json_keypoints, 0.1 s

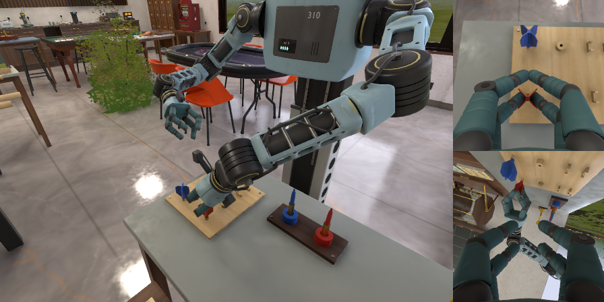R 470 -128 166, 25 90 -36, -94 14 -30, 25, tips 19 -21 131, 19 21 131, -19 21 131, -19 -21 131. L 566 40 62, 1 -57 -82, -100 -1 0, 0, tips 19 6 129, 19 -6 129, -19 -11 130, -19 9 130. Base. Camera 828 403 487, -59 -61 -53, -71 70 -2
{"right": {"points": [440.0, -236.2, 209.3, 491.2, -131.7, 172.5, 448.5, -125.3, 159.0], "thumb": [18.5, -20.9, 131.1], "index": [18.6, 20.6, 130.7], "middle": [-18.6, 21.2, 131.1], "ring": [-18.6, -20.7, 131.1]}, "left": {"points": [565.2, 108.3, 160.0, 555.8, 39.7, 61.5, 575.8, 39.8, 61.5], "thumb": [18.6, 6.1, 129.1], "index": [18.6, -6.1, 129.1], "middle": [-18.6, -10.8, 129.9], "ring": [-18.6, 8.8, 130.1]}, "base": [0.0, 0.0, 0.000]}

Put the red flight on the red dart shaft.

{"right": {"points": [440.2, -236.2, 209.3, 491.3, -131.7, 172.3, 448.8, -125.3, 159.0], "thumb": [18.5, -21.5, 131.1], "index": [18.6, 20.4, 130.8], "middle": [-18.6, 21.1, 131.2], "ring": [-18.6, -20.8, 131.1]}, "left": {"points": [565.3, 108.5, 177.4, 554.4, 39.8, 78.9, 577.4, 40.0, 78.9], "thumb": [18.5, 9.9, 131.1], "index": [18.6, -9.3, 131.1], "middle": [-18.6, -9.2, 130.9], "ring": [-18.6, 9.7, 131.2]}, "base": [0.0, 0.1, 0.000]}
